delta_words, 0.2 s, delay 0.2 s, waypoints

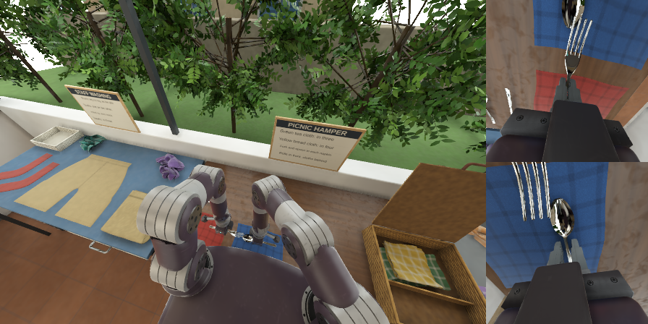R 79 936 271, 0 100 0, 22 0 98, 19. L -95 882 304, 0 100 0, -26 0 -97, 7. Base. Head 15 48. Camera 961, 0 75 67, 100 0 0

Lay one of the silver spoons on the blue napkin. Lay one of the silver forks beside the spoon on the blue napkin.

R right 14 up 37 away 1 ccw 1 open 4 L right 16 near 6 close 6 B500501500
